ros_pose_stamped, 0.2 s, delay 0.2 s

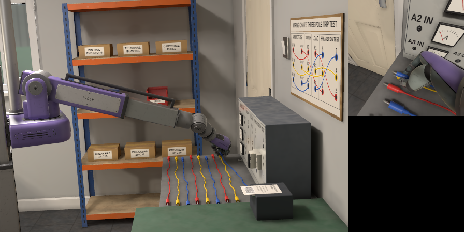R 814 -66 823, 13 49 -86, 95 -32 -4, 0, tips 17 35 122, 16 60 122, 7 34 79, -8 30 72, -18 31 64. Base. Camera -71 -1974 1391, 32 93 -18, 94 -34 -5
pose: {position: {x: 0.8143, y: -0.0664, z: 0.8234}, orientation: {x: -0.785, y: -0.561, z: -0.202, w: 0.167}}
gripper: {position: 0.0000}
thumb: {thumb_x: 0.0166, thumb_y: 0.0352, thumb_z: 0.1217}
index: {index_x: 0.0160, index_y: 0.0602, index_z: 0.1219}
middle: {middle_x: 0.0066, middle_y: 0.0336, middle_z: 0.0793}
ring: {ring_x: -0.0083, ring_y: 0.0298, ring_z: 0.0718}
little: {little_x: -0.0176, little_y: 0.0311, little_z: 0.0637}
base: {forward: 0.0000, left: 0.0000, turn_left: 0.000}

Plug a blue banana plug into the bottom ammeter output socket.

pose: {position: {x: 0.8143, y: -0.0662, z: 0.8227}, orientation: {x: -0.785, y: -0.561, z: -0.202, w: 0.167}}
thumb: {thumb_x: 0.0157, thumb_y: 0.0363, thumb_z: 0.1217}
index: {index_x: 0.0160, index_y: 0.0590, index_z: 0.1218}
middle: {middle_x: 0.0066, middle_y: 0.0345, middle_z: 0.0830}
ring: {ring_x: -0.0082, ring_y: 0.0299, ring_z: 0.0742}
little: {little_x: -0.0166, little_y: 0.0312, little_z: 0.0671}
